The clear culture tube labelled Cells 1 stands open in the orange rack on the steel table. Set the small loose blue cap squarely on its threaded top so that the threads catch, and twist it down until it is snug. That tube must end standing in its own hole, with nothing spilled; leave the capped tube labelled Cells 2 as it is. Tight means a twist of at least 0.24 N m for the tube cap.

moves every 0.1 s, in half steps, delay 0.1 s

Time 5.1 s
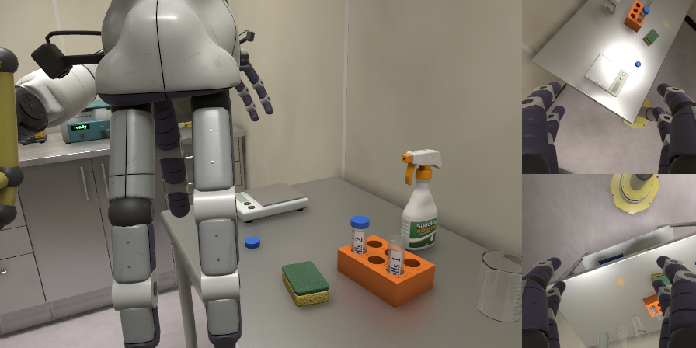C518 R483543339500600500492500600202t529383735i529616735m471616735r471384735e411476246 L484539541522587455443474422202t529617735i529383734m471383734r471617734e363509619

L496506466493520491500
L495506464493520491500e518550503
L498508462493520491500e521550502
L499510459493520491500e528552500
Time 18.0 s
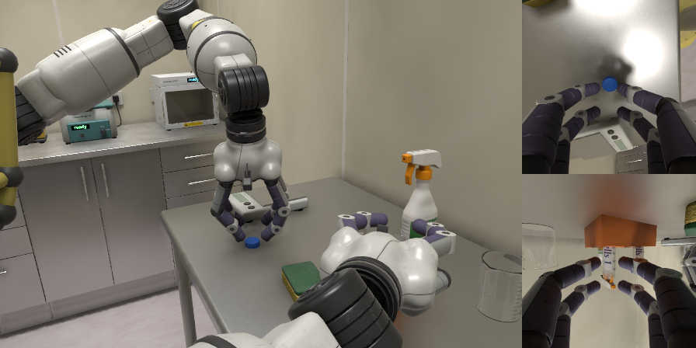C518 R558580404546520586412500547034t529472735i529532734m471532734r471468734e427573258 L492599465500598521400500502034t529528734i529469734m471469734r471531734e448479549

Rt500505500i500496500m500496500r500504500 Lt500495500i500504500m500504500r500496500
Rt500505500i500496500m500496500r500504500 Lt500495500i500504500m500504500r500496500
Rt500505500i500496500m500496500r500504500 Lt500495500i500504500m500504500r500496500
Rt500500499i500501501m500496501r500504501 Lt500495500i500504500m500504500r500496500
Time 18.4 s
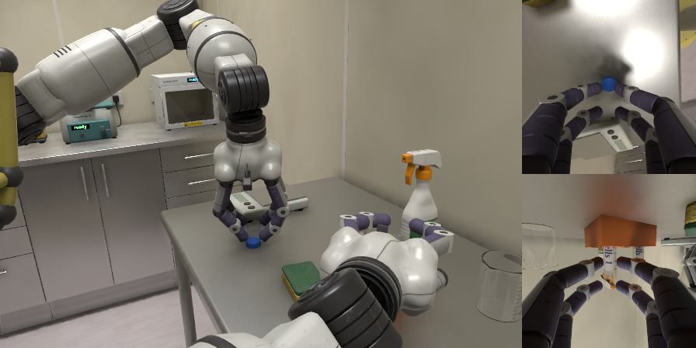C518 R558580404546520586412500547025t529478735i529528734m471527734r471473734e427573258 L492599465500598521400500502022t529522734i529474734m471474734r471526734e448479549

Rt500499499i500501500m500496500r500504500 Lt500495500i500504500m500504500r500496500
Rm500495500r500505500 Lt500495500i500504500m500504500r500496500
Rm500495500r500505500 Lt500495500i500504500m500504500r500496500
Rt500499500m500495500r500505500 Lt500495500i500504500m500504500r500496500
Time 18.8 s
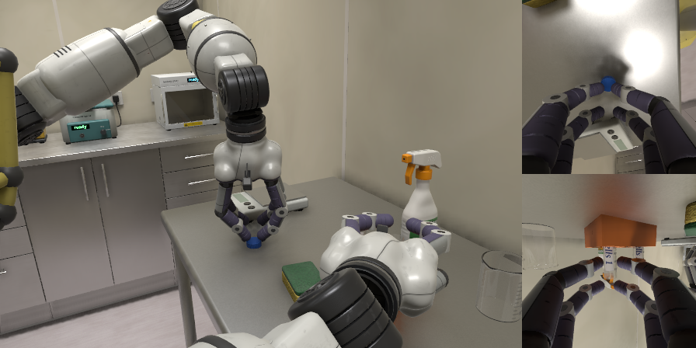C518 R558580404546520586412500547027t529477734i529529735m471522734r471478734e427573258 L492599465500598521400500502012t529515734i529478734m471478734r471521734e448479549

Rm500495500r500505500 Lt500501500i500500501m500504500r500496500
Rm500495500r500505500 Lt500500499m500504500r500496500
Rm500495500r500505500 Li500500499m500504500r500496500
Rm500495500r500505500 Lm500504500r500496500
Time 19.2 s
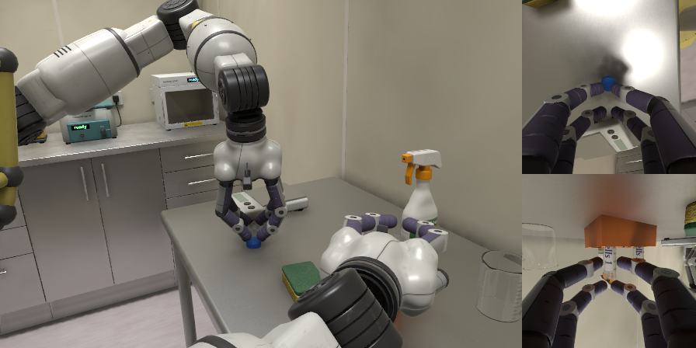C518 R558580404546520586412500547027t529476734i529529735m471516735r471484735e427573258 L492599465500598521400500502010t529515734i529479735m471483734r471516734e448479549

Rm500495500r500505500 Lm500504500r500496500
Ri500499500m500499500r500501500 Lt500501500m500504500r500496500
Rt500509497i500486495m500488494r500512494 Lm500504500r500495500
Rt500504501i500495500m500497500r500503500 Lt500497499i500505498m500505498r500495498
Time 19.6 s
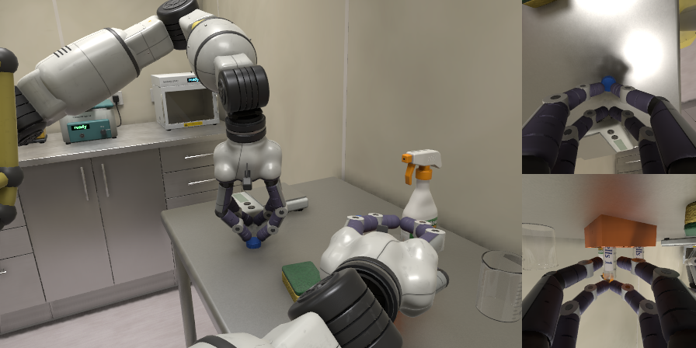C518 R558580404546520586412500547026t529476734i529528734m471512735r471488735e427573258 L492599465500598521400500502011t529515734i529478734m471488734r471512735e448479549

Rt500502499i500497499m500495498r500504498 Lt500493497i500511496m500510495r500490495
Rt500511495i500484494m500483492r500517492 Li500510497m500509496r500492496
Rt500519491i500471488m500471485r500529485 Li500511496m500509496r500491496
Rt500522490i500468486m500467482r500533482 Lt500492497i500512496m500510496r500490496
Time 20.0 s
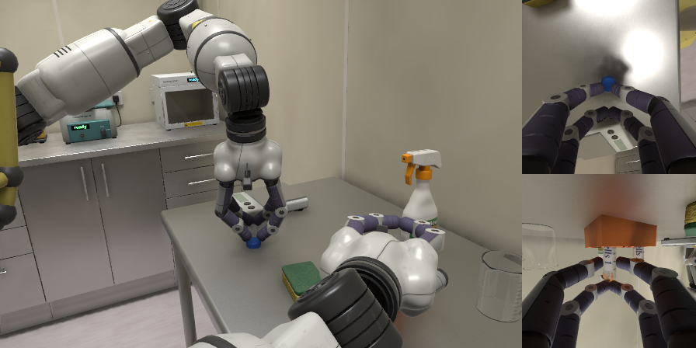C518 R558580404546520586412500547021t529478734i529525733m471510734r471490734e427573258 L492599465500598521400500502010t529514734i529478734m471489734r471510734e448479549

Li500513495m500511495r500489495
Rt500522490 Lt500491497i500514495m500512495r500488495
Lt500490496i500515494m500513494r500487494
hold
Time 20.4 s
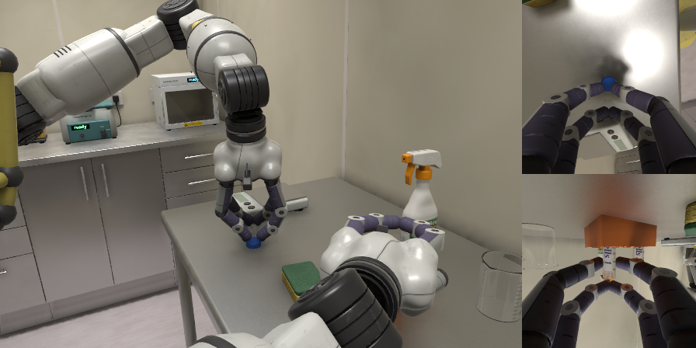C518 R558580404546520586412500547020t529478733i529524733m471509733r471490733e427573258 L492599465500598521400500502010t529514734i529478734m471489734r471510734e448479549

Lt500489495i500517493m500515493r500485493
Lt500488495i500518493m500516493r500484493
Rm500501498r500500498 Lt500487494i500520492m500517492r500483492
Rm500506499r500494499
Rm500513505r500486505 Lt500486494i500522491m500519491r500481491
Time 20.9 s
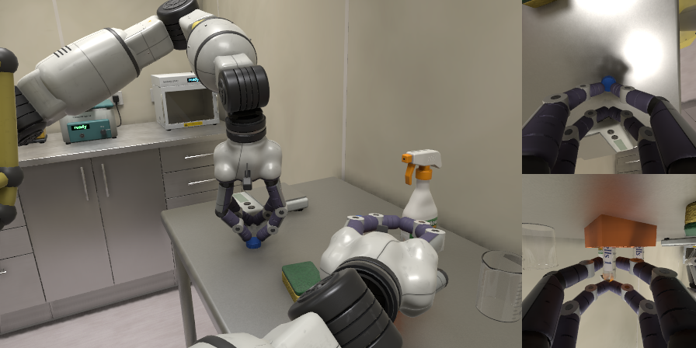C518 R558580404546520586412500547020t529478733i529524733m471511733r471489733e427573258 L492599465500598521400500502010t529514734i529478734m471490733r471510733e448479549

Rm500514505r500486505 Lt500485493m500520490r500480490
Rm500514504r500486504 Lt500484493i500524490m500521490r500479490
Rm500514504r500486504
Rm500514503r500486503 Lt500483492i500526489m500523489r500477489
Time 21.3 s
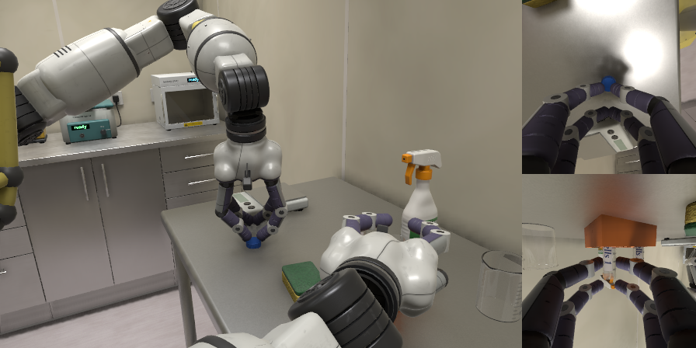C518 R558580404546520586412500547020t529479733i529524733m471527738r471473738e427573258 L492599465500598521400500502010t529514734i529478734m471490733r471509733e448479549

Rm500514503r500486503
Rm500515502r500485502 Lt500481492i500528488m500525488r500476488
Rm500515502r500485502 Lt500481491i500529487m500526487r500475487
Rm500515501r500485501 Lt500480490i500530486r500474486
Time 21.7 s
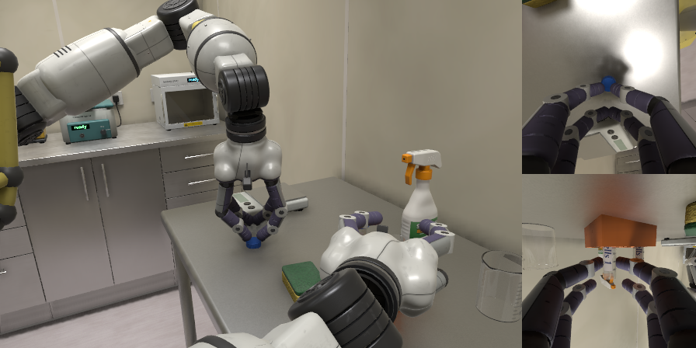C518 R558580404546520586412500547020t529479733i529524733m471546742r471454742e427573258 L492599465500598521400500502010t529514734i529478734m471490733r471509733e448479549

Rm500515501r500485501 Lt500481491i500529487r500474487
Lt500479489i500532485m500528485r500472485
Rm500506498r500494498 Lt500480490i500531486m500527486r500473486
Rm500515499r500485499 Lt500484493i500524490m500520490r500480490
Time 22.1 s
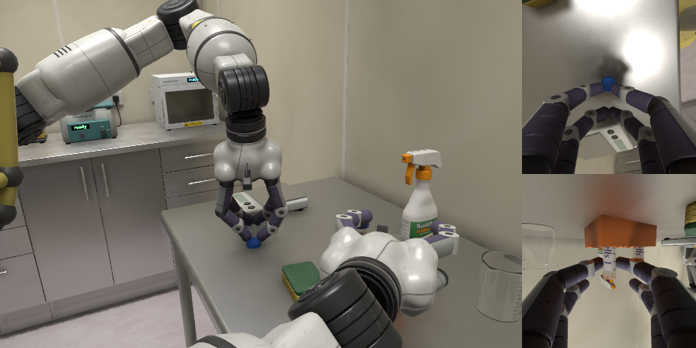C518 R558580404546520586412500547020t529479733i529524733m471562743r471438743e427573258 L492599465500598521400500502010t529514734i529478734m471490733r471509733e448479549

Rm500515499r500485499 Lt500489495i500517493m500514494r500486494
Rm500515499r500485499
Rm500515498r500485498 Lt500490496i500516494m500512495r500488495
Rm500515498r500485498
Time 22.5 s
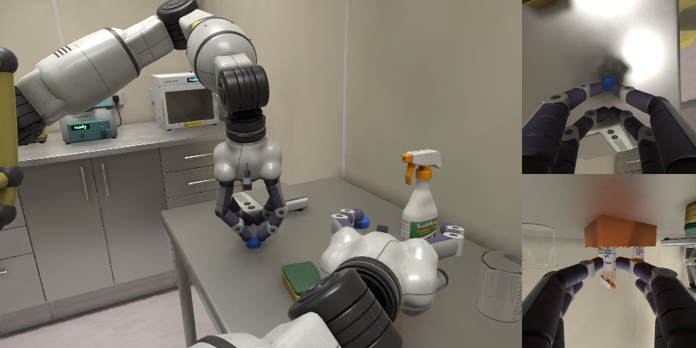C518 R558580404546520586412500547020t529479733i529524733m471579741r471421741e427573258 L492599465500598521400500502010t529514734i529478734m471490733r471510733e448479549

Rm500515498r500485498 Lt500488495i500519493m500516493r500484493
Rm500515497r500485497 Lt500487494i500521492m500518492r500482492
Rm500515496r500485496 Lt500485494i500522491m500519491r500481491
Rm500515496r500485496 Lt500483492i500526489m500523489r500477489
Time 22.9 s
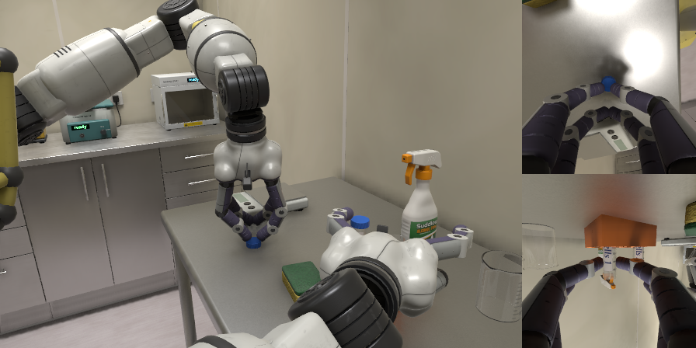C518 R558580404546520586412500547020t529479733i529524733m471598738r471401738e427573258 L492599465500598521400500502010t529514734i529478734m471490733r471510733e448479549

Lt500481491i500529487m500526487r500474487
Lt500479490i500531486m500527486r500473486
Lt500477489i500534484m500530484r500470484
Rm500507498r500493498
Rm500514494r500486494
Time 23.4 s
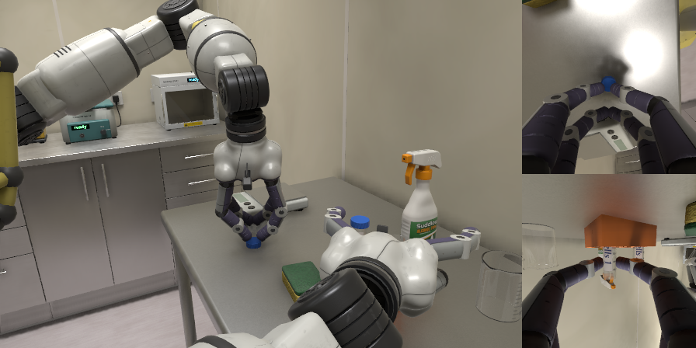C518 R558580404546520586412500547020t529479733i529524733m471610735r471389735e427573258 L492599465500598521400500502010t529514734i529478734m471490733r471509733e448479549

Rm500514494r500486494
Rm500512495r500488495
hold
Rm500505498r500495498
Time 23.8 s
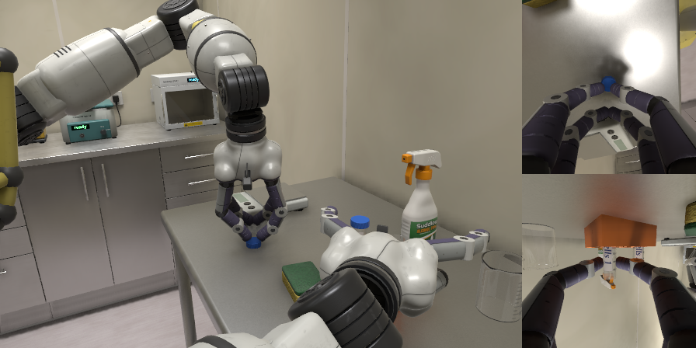C518 R558580404546520586412500547020t529479733i529524733m471626729r471374729e427573258 L492599465500598521400500502010t529514734i529478734m471490733r471509733e448479549

Rm500504499r500496499
hold
hold
hold
L500490500
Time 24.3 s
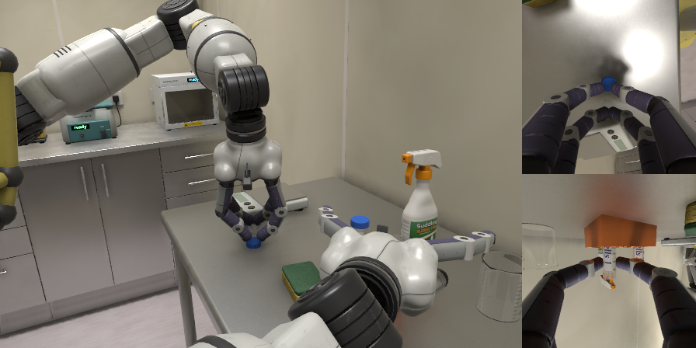C518 R558580404546520586412500547020t529479733i529524733m471632727r471368727e427573258 L492599465500598521400500502010t529514734i529478734m471490733r471509733e448479549

L500478500
L503460497t501479490i500531486m500527486r500473486
L507448494t501485493i500523490m500520490r500480490
L515432489t500489495i500517493m500514494r500486494e491470486
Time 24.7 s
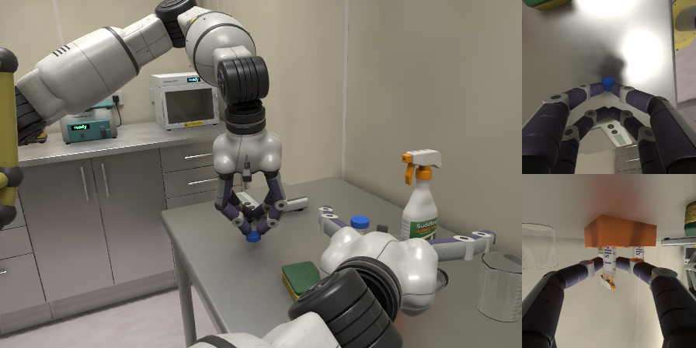C518 R558580404546520586412500547020t529479733i529524733m471632727r471368727e427573258 L493593464500598521400500502010t529514734i529478734m471490733r471509733e447477550

L523420481t500487494i500521492m500517492r500483492e492464476
L536406469t500484493i500524490m500521490r500479490e498464461
L548400461t500482491i500527488m500524488r500476488e503466449
L556398456t500479490i500531486m500527486r500473486e507466438
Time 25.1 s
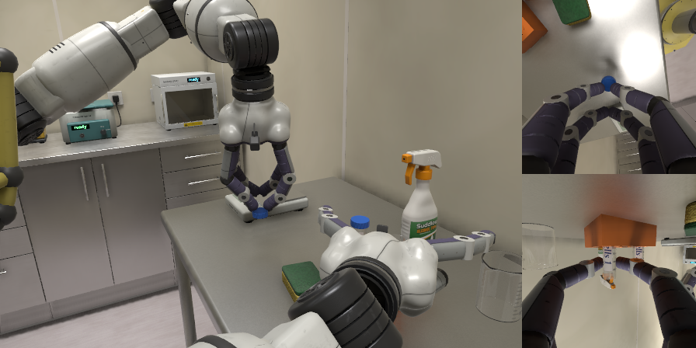C518 R558580404546520586412500547020t529479733i529524733m471632727r471368727e427573259 L498575460500598521400500502010t529514734i529478734m471490733r471509733e445471546

L561400449t500477489i500534484m500530484r500470484e511468429
L572406443e517472414
L580424435e523484404
L590448426e531498390
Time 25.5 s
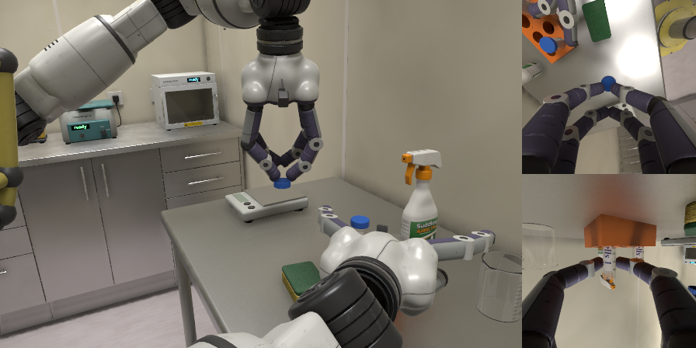C518 R558580404546520586412500547020t529479733i529524733m471632727r471368727e427573259 L512555449499598520400498502010t529514734i529478734m471490733r471509733e447465532

L598470421e537512379
L602488418e538524373
L602498418e533532369
L599506419e527540367
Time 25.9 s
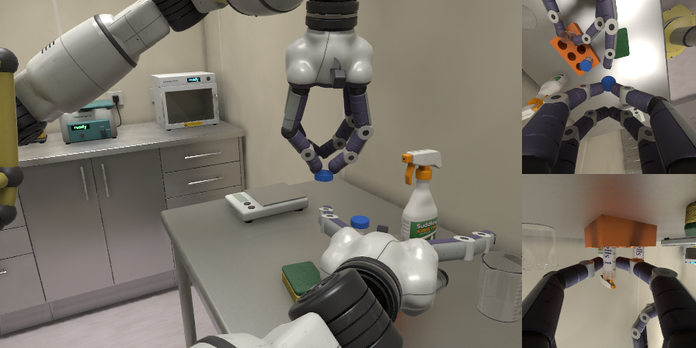C518 R558580404546520586412500547020t529479733i529524733m471632727r471368727e426573259 L532548433497598520400497501010t529514734i529478734m471490733r471509733e455468508

L592508425e520546368
L583514432e513550374
L573526441e508558383
L562540452e503558400
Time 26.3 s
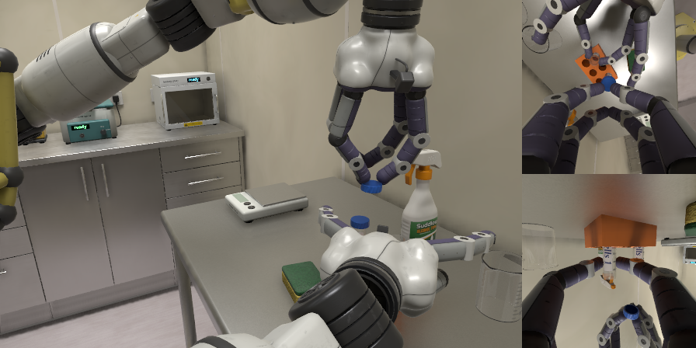C518 R558580404546520586412500547020t529479733i529524733m471632727r471368727e427573259 L549550418496598520400496501010t529514734i529478734m471490733r471509733e461479478

L542554469
L523554485
L510544496
L504528500
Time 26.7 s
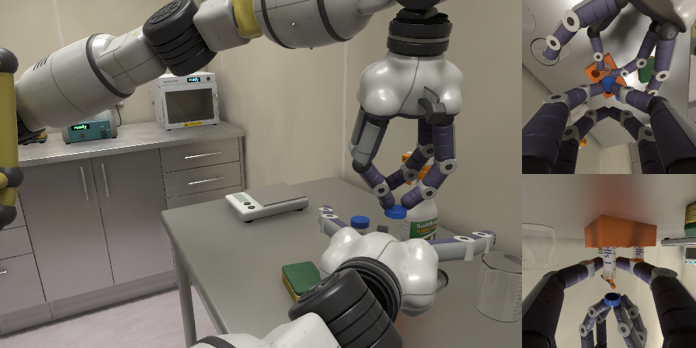C518 R558580404546520586412500547020t529479733i529524733m471632727r471368727e427573258 L557560412498598521400498501010t529514734i529478734m471490733r471509733e462491461

L500514500
hold
Lt500479489i500532485m500528485r500472485
L502500501t500484493i500524490m500521490r500480490
